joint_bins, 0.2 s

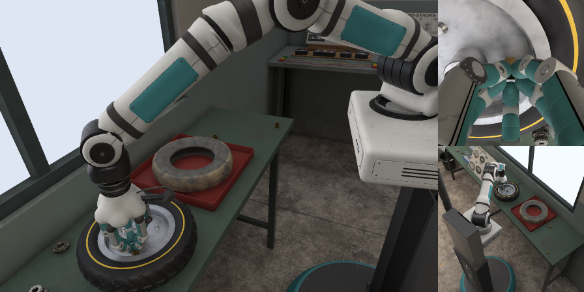R joints -33 58 68 0 55 -22, 624 367 102, 0 0 -100, 57 82 0, 9, tips 0 -12 147, 12 -4 147, 7 10 147, -8 10 147, -12 -4 147. Torso joints 755. Base. Camera 289 758 611, 26 -82 -51, -96 -26 -6

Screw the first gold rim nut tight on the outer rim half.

128 128 128 128 128 48 13 128 128 128 128 128 128 128 128 128 128 128 128 128 128 128 128 128 128 128
